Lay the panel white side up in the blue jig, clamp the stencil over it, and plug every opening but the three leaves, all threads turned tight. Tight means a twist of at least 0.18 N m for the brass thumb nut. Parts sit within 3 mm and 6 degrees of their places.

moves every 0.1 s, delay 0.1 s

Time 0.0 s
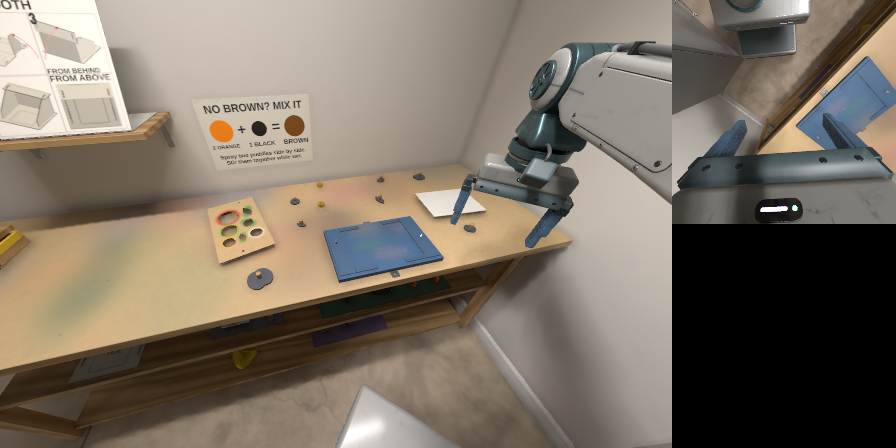C540 R572569326500600499414500550110e550521241 E530540

hold
B500500505
B500500518
B500500537
R499500500 B500500553
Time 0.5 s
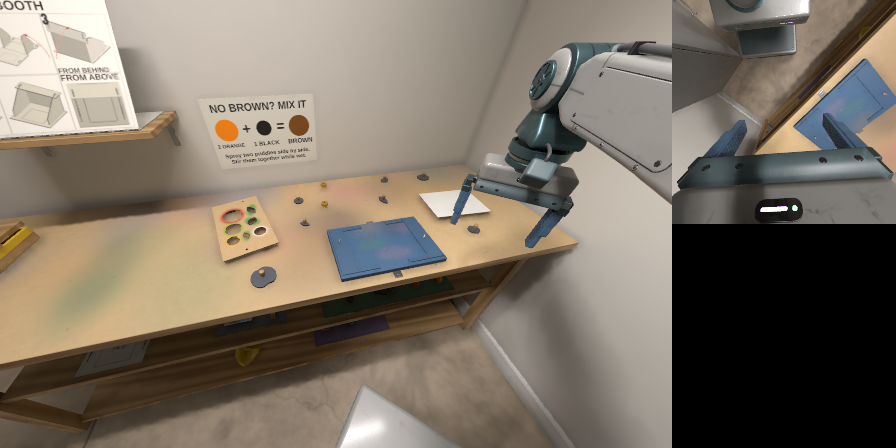C540 R572570326499600499414500550110e550521241 E530540

B500500563
R499500500 B500500567
B500500566
B500500559
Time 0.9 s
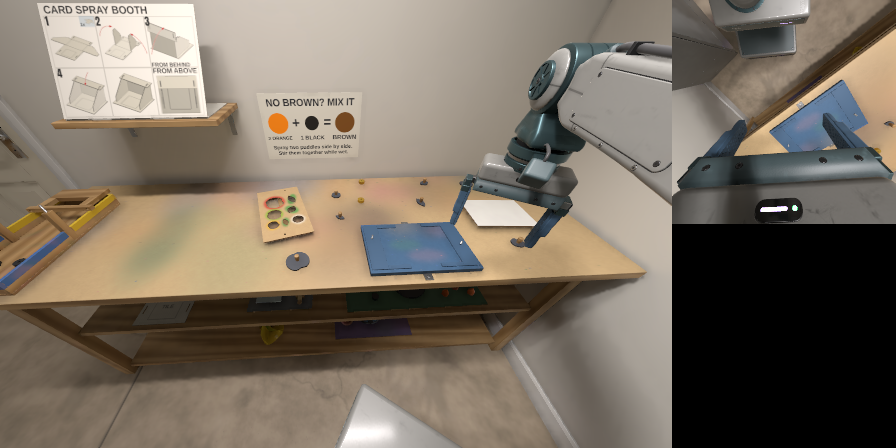C540 R572570326500600499414500550110e550521241 E530540

B500500547
B500500531
R501500500 B500500514
R502500500 B506500508
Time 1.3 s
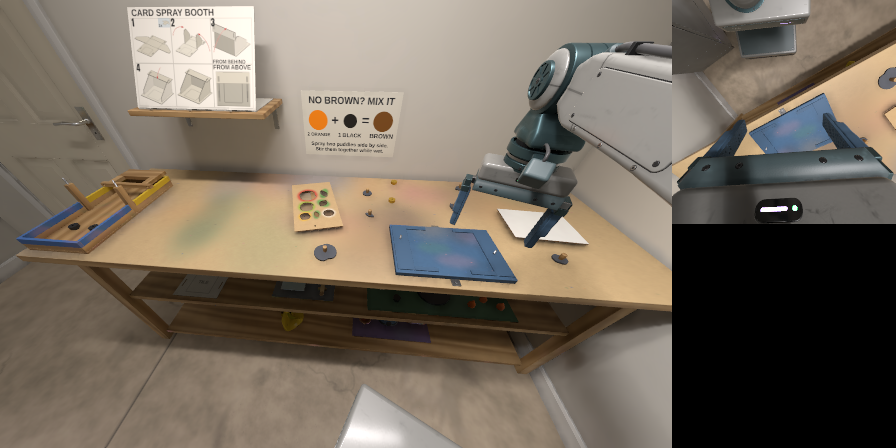C540 R572570326500600499414500550110e550521241 E530540

B517500516
B531501533
R499501501 B542502548
R499500501 B552503558
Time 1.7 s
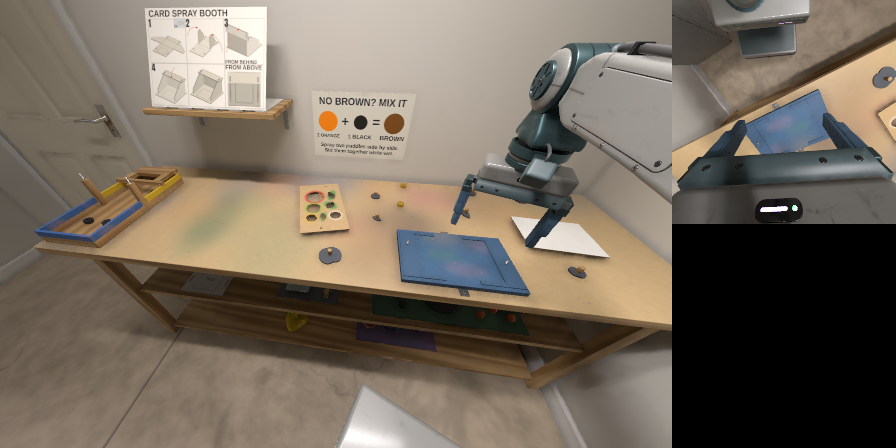C540 R573569326500600499414500550110e549521240 E530540

B558503564
B562504567
B563504569
R499500500 B562504567
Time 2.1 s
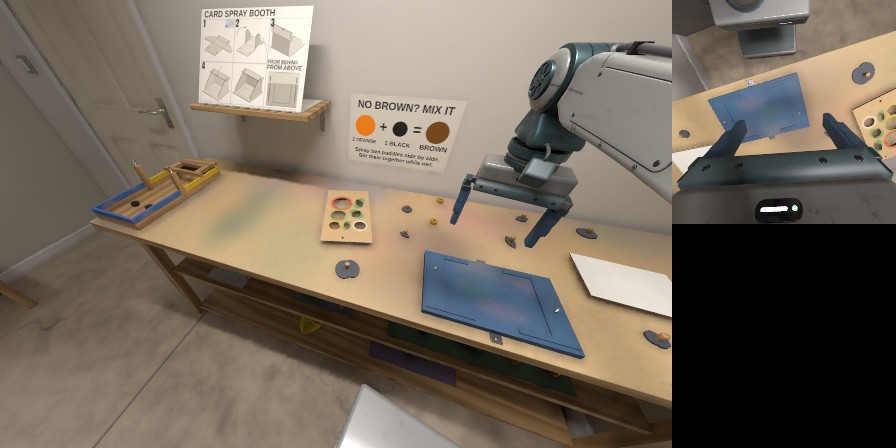C540 R572569326500600499414500550110e548521238 E530540

B557503561
B548503552
B538502541
B527501528
